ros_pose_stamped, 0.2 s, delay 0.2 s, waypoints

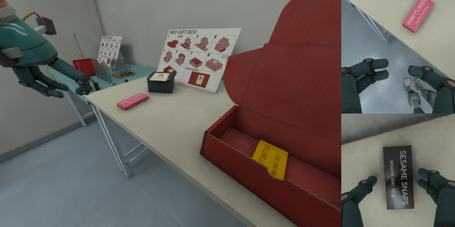R 517 -661 23, 19 -25 -95, -79 -62 0, 79, tips 0 -50 146, 12 45 147, -12 47 146. L 454 240 121, 37 -4 -93, -9 -100 1, 32, tips 0 26 130, 12 -24 130, -12 -24 131. Base. Head 0 35. Camera 196 0 242, 82 0 -57, 0 -100 0
right_pose: {position: {x: 0.5171, y: -0.6611, z: 0.0229}, orientation: {x: 0.888, y: -0.431, z: 0.144, w: 0.071}}
right_gripper: {position: 0.0790}
right_thumb: {thumb_x: 0.0000, thumb_y: -0.0501, thumb_z: 0.1456}
right_index: {index_x: 0.0115, index_y: 0.0454, index_z: 0.1467}
right_middle: {middle_x: -0.0115, middle_y: 0.0466, middle_z: 0.1464}
left_pose: {position: {x: 0.4541, y: 0.2403, z: 0.1213}, orientation: {x: 0.981, y: -0.045, z: 0.188, w: 0.012}}
left_gripper: {position: 0.0324}
left_thumb: {thumb_x: 0.0000, thumb_y: 0.0256, thumb_z: 0.1296}
left_index: {index_x: 0.0115, index_y: -0.0241, index_z: 0.1303}
left_middle: {middle_x: -0.0115, middle_y: -0.0238, middle_z: 0.1307}
base: {forward: 0.0000, left: 0.0000, turn_left: 0.000}
head: {pan: -0.001, tilt: 0.610}

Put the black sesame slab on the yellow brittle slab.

right_pose: {position: {x: 0.5172, y: -0.6610, z: 0.0171}, orientation: {x: 0.888, y: -0.431, z: 0.144, w: 0.071}}
right_gripper: {position: 0.0529}
right_thumb: {thumb_x: 0.0000, thumb_y: -0.0336, thumb_z: 0.1441}
right_index: {index_x: 0.0115, index_y: 0.0321, index_z: 0.1452}
right_middle: {middle_x: -0.0115, middle_y: 0.0325, middle_z: 0.1453}
left_pose: {position: {x: 0.4542, y: 0.2402, z: 0.1210}, orientation: {x: 0.982, y: -0.045, z: 0.185, w: 0.012}}
left_gripper: {position: 0.0328}
left_thumb: {thumb_x: 0.0000, thumb_y: 0.0255, thumb_z: 0.1290}
left_index: {index_x: 0.0115, index_y: -0.0242, index_z: 0.1302}
left_middle: {middle_x: -0.0115, middle_y: -0.0240, middle_z: 0.1304}
